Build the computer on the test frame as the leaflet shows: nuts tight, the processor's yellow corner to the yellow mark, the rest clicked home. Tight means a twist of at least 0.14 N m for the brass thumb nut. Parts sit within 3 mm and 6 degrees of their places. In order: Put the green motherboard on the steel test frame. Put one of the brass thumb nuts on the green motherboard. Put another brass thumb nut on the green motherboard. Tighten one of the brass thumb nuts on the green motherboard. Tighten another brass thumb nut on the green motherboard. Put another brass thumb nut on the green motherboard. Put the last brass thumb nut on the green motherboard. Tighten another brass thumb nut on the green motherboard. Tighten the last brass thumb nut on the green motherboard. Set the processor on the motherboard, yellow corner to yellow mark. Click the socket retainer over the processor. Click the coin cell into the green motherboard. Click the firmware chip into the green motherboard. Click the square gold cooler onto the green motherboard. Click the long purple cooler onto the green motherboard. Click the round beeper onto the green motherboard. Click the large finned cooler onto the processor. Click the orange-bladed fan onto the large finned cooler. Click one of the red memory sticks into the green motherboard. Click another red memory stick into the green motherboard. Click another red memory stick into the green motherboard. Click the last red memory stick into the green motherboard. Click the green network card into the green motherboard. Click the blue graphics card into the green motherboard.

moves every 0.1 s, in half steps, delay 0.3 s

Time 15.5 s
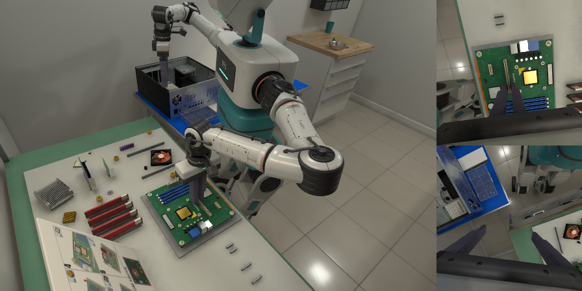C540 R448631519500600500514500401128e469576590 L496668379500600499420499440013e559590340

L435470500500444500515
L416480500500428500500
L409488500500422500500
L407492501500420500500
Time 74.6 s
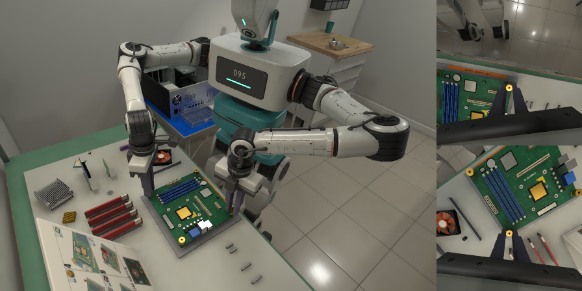C540 R457666383500600500474500404017e435583454 L524666369500600500569500427017e595579355

R501502503503616499500 L500500500500618500500e500502500
R500502504503614499500 L500500500500618500500
R500502504500614500500 L500500500500616500500
R500502504501616498500 L500500500500616500500e500502500
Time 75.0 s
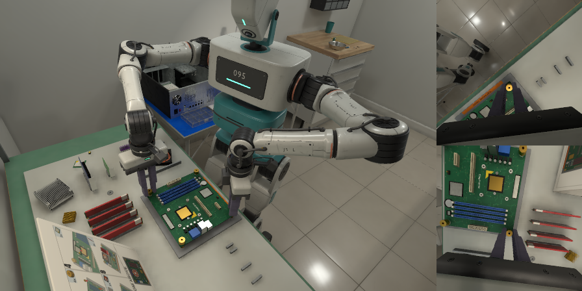C540 R457666383500600500414500448017e436582454 L523666369500600500499500400017e595580355

R500502504503616499500 L500500500500618500500
R501502503503614499500e509484495 L501500498500618500500
R501502503503614499500 L501500498500616500500
R501502503503614499500 L500500500498616499500e500498500
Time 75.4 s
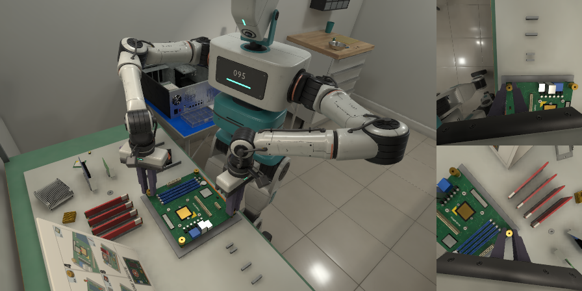C540 R457666383500600499405501532017e436580454 L524666369500600500422500438017e595580355

R501502503501616498500 L500500500498618499500
R501502503500616500500 L500500500501618498500
R501502503502614501500 L500500500501616498500e498504499
R501502503503614499510 L500500500501616498510
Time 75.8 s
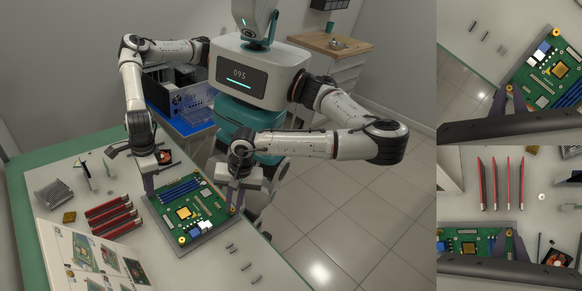C540 R456666383500600500473500596017e438576453 L524666369500600499405500532017e595581355

R501502503501614498506 L500500500500618500506e500502500
R501502503500600500500 L500500500500602500500
R501502503502518501500 L500500500500520500500
R501498498502432501500 L500500500500434500500e497494501
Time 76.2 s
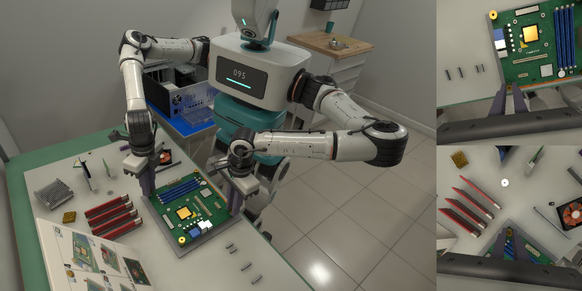C540 R456666383500600500547500588017e439574453 L524666369500600500454501589017e595582355

R501498498500392500500e495510502 L499500497500392500500
R500500500500386500500 L498500499500384500500
R500500500500386500500 L502500501500384500500
R498500499500384500500 L502500501500386500500
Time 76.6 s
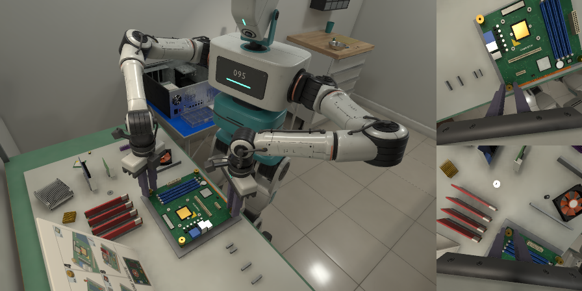C540 R457666383500600500532500595023e439574452 L523666369500600500441501581023e595581355

R498500499500384500500 L500500500499386502500e499492502
R500500500500384500500 L500500500498384499500
R500500500500386500500 L499500502500384500500
R500500500500386500500 L500500500500386500500
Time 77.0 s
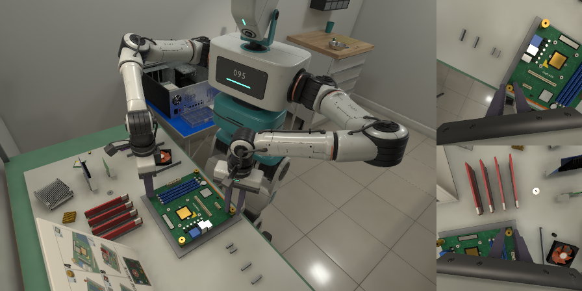C540 R457666383500600501448500585023e438578453 L524666369500600500400500507023e595581355

R501500498498384499500 L500500500500386500500e497492501
R500500500500384500500 L500500500500384500500
R499500502500386500500e497506501 L500500500499384502500
R500500500500386500500 L500502500500386500500
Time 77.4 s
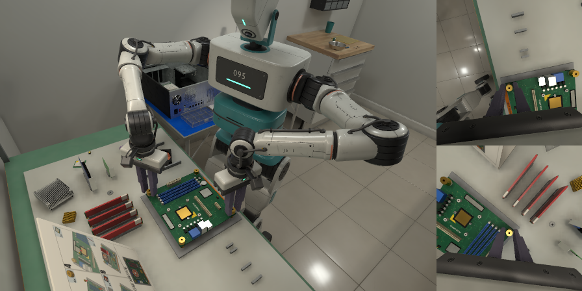C540 R457666383500600500401500515023e436581454 L524666369500600500430500429023e595580355

R500500500500384500500 L500500500500386500500
R500500500500384500500 L500500500500384500500e497492501
R500500500500386500500 L500500500500384500500
R500500500500386500500 L500500500500386500500
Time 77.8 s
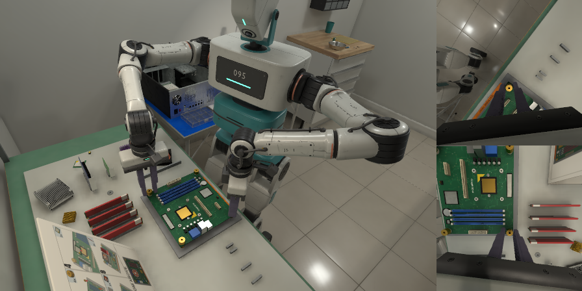C540 R457666383500600500425500434023e436583454 L524666369500600500509500400023e595580355

R500502500500384500500 L500500500500386500500e497496501
R500500500500384500500 L500500500499384502500
R500500500500386500500e500502500 L500500500497384501500
R501500498500386500500 L500500500500386500500
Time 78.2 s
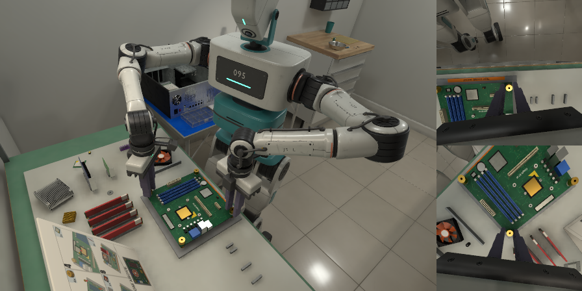C540 R457666383500600500502500400023e435585454 L524666369500600500582500443023e595579355

R501500498500384500500 L500500500500386500500e497492501
R500500500500384500488 L500500500500384500489
R499500502500386500500 L500500500499384502500
R499500502499402502500 L500500500499400502500e502494501
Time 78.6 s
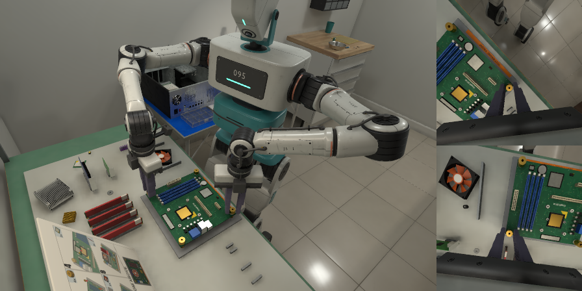C540 R457666383500600500578500437023e435586454 L524666369501600499597500526023e594578356

R500500500499482502500 L500500500500482500500
R501500498500566500500 L500500500500568500500
R500500500500606500500 L500500500500608500500e504504500
R500500500500616500500 L500500500501614498500
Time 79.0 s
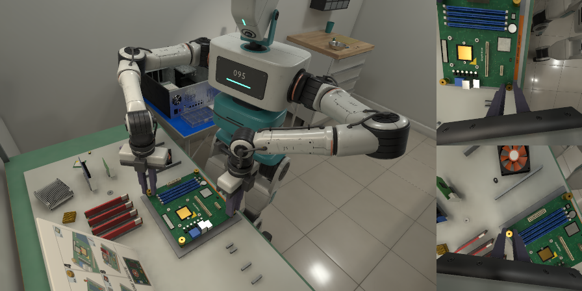C540 R457666384500600500599500488016e434587454 L524666369500600499567500574017e594577356

R500500500501616498500e503488499 L500500500501616498495
R500500500501616498500 L500500500501616498500
R499500502500616500500 L500500500501616498500e503500499
R499500502500614500500 L500500500501614498500
